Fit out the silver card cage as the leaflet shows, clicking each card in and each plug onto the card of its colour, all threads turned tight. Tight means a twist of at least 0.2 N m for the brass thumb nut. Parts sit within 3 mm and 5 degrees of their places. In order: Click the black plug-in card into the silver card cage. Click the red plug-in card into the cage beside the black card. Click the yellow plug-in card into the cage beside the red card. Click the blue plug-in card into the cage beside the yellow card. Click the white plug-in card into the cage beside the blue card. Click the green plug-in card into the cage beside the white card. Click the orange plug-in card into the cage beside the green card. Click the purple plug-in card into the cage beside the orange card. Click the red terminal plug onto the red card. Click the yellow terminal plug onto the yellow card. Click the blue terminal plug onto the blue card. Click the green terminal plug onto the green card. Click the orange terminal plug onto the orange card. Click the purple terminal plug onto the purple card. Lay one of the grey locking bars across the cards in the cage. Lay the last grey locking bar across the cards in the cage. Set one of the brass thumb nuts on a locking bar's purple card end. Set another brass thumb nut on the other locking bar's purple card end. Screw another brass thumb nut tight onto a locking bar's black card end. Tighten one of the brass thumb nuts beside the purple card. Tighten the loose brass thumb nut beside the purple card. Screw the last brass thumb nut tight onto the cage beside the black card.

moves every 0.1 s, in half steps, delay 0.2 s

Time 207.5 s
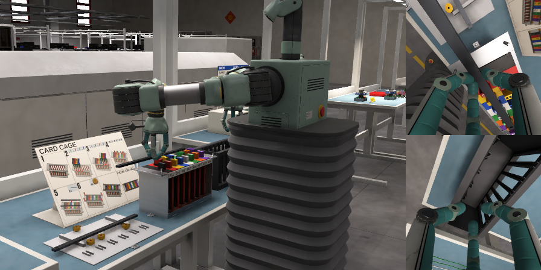C511 R540592760499600500417499556030t500477647i520512646m480511647e609515756 L468597642498600502418497557008t500522646i505496645m494496645e453537574

L592498572
L592498572
L589500569502500501500
L570508553
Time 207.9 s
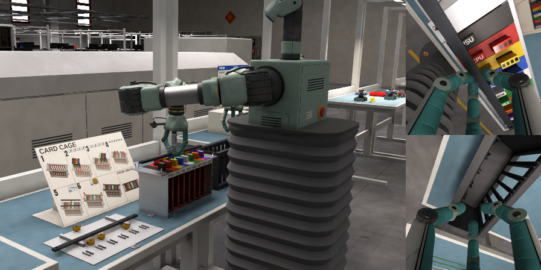C511 R540592760499600500417499556030t500477647i520512646m480511647e610515756 L485597656497600502418497557008t500522646i505496645m494496645e455539594

L540522528
L512524508
hold
L499504496
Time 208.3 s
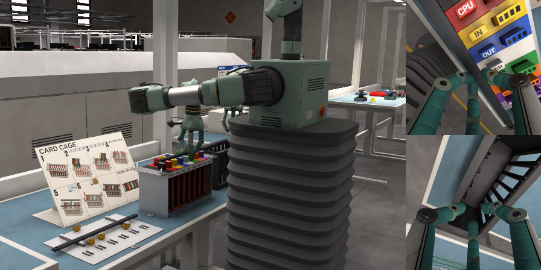C511 R541593761499600500417499557030t500477647i520512646m480511647e609515756 L496600665497600503418496557008t500522646i505496645m494496645e459543605

hold
hold
L502496499499500502500
hold
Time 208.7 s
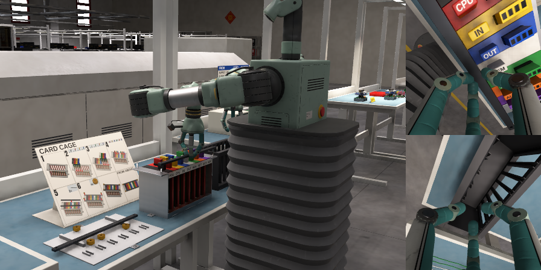C511 R540592760499600500417499556030t500477647i520512646m480511647e609515756 L496601665497600503418496557008t500522646i505496645m494496645e459543604

hold
L496506486502498499500
L493516479505498497500
L495518480505498497500
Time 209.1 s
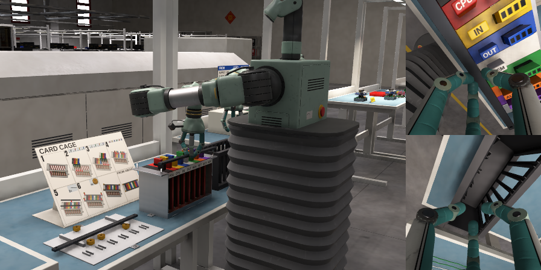C511 R540592761499600500418499557030t500477647i520512646m480511647e609515756 L496601665497600503418496557008t500522646i505496645m494496645e459543604

L497510489505498497500
L499504496
L501502498
hold
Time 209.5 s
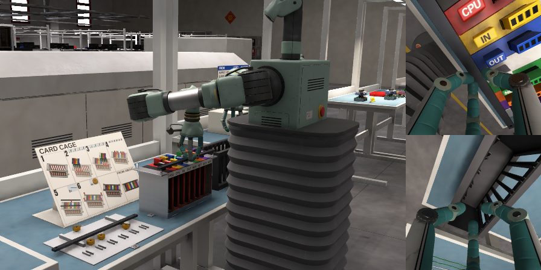C511 R540592760499600500417499556030t500477647i520512646m480511647e609515756 L495604663499600506417496555008t500522646i505496645m494496645e458546600

hold
hold
hold
L502504499503500497500i478514481
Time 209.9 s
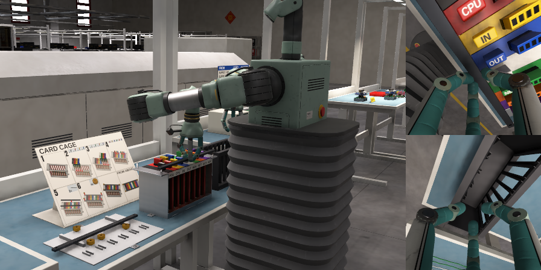C511 R540592760499600500417499557030t500477647i520512646m480511647e609515756 L495604663498600506417495555007t500522646i505496645m494496645e458547600

L506506502507502496500
L506506502507502496500
Lm523514482
L502508499501500498500
L502514499
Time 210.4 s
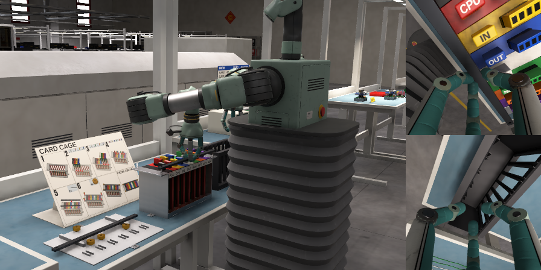C511 R540592760499600500417499556030t500477647i520512646m480511647e609515756 L495604663500600510417495556007t500522646i505496645m495496645e458548598

L502518499
L503520497
hold
Lt500489494i477509483
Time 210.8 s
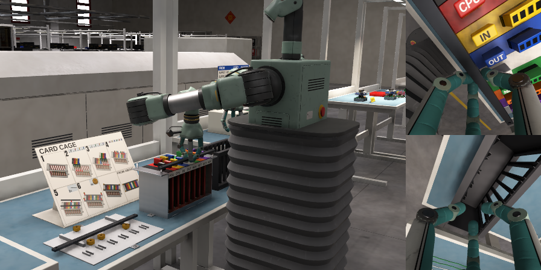C511 R541592760499600500417499557030t500477647i520512646m480511647e609515756 L496607664501600510417495556000t500513642i505502644m495501644e458550598

hold
hold
L501496496
hold
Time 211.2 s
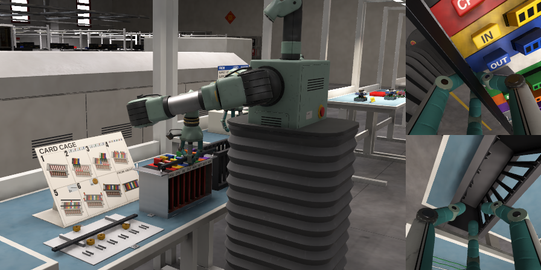C511 R540592761499600500417499556030t500477647i520512646m480511647e610515756 L496608664501600509417496556000t500512642i505502644m495502643e459550598

hold
L499498496
hold
hold
